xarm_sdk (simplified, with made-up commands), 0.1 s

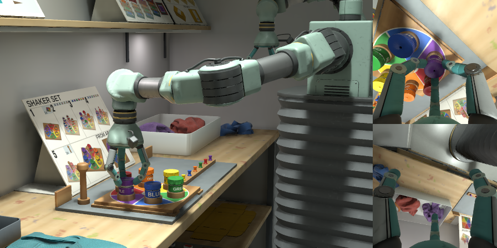R 408 -326 306, 0 0 -100, 0 100 0, 142, tips 0 -82 147, 71 41 147, -71 41 147. L 444 535 76, 0 0 -100, 20 98 0, 34, tips 0 24 145, 22 -13 145, -23 -13 145. Base. Camera -368 1642 447, 49 -86 -16, -87 -50 0
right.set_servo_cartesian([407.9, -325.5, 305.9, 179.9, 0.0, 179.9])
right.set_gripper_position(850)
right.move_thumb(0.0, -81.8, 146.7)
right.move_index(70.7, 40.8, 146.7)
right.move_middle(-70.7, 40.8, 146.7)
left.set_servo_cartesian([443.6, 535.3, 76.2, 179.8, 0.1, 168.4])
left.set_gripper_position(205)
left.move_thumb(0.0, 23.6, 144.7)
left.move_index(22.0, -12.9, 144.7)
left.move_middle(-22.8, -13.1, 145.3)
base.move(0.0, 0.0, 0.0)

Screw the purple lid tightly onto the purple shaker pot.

right.set_servo_cartesian([408.3, -325.0, 306.0, 179.9, -0.1, 179.9])
left.set_servo_cartesian([444.7, 534.4, 70.0, 180.3, -0.2, 131.5])
left.set_gripper_position(118)
left.move_thumb(0.0, 0.5, 132.7)
left.move_index(-8.1, 3.8, 126.3)
left.move_middle(11.5, 4.5, 123.5)
